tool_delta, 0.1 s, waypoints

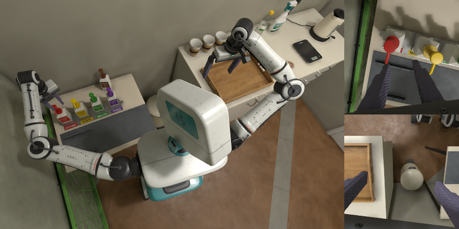R 306 709 534, 0 100 0, -96 0 -29, 128. L -518 962 433, 0 100 0, 67 0 74, 42. Base. Camera 1231, 11 91 39, 99 -12 0

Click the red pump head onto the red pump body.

R500499500 L412544493500499500500 B500500500
